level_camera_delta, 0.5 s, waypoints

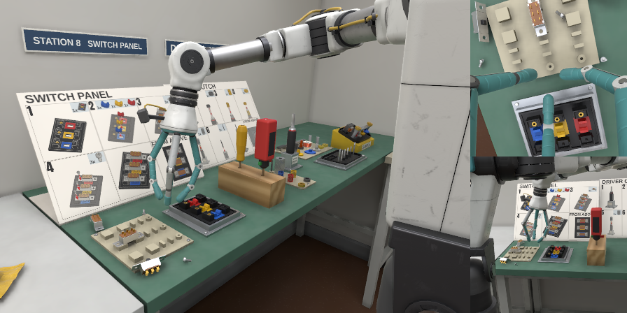R -134 299 638, -13 98 -16, -8 15 99, 34, tips 0 -23 199, 20 12 200, -21 12 200. Camera 377, 1 30 95, 100 -4 0

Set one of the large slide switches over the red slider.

R440496442519427495500t500500500i500500500m500500500
